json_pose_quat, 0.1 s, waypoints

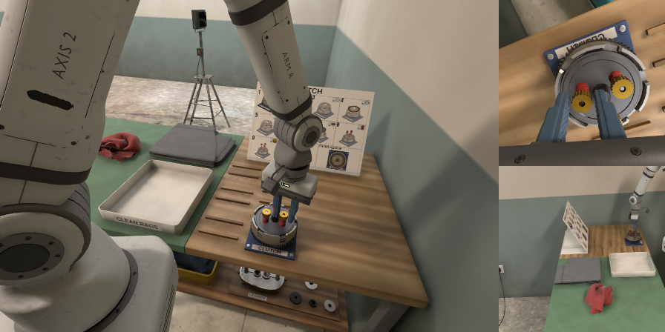R 236 -363 922, 0 0 -100, 54 84 0, 26. Base. Camera -155 -242 1333, 82 -7 -57, -7 -100 3
{"arm": {"position": [0.236, -0.363, 0.922], "rotation": [0.003, 0.283, 0.959, -0.001], "gripper": 0.026}, "base": [0.000, 0.000, 0.000]}

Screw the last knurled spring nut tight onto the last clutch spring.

{"arm": {"position": [0.236, -0.362, 0.923], "rotation": [0.002, -0.167, 0.986, -0.002]}}
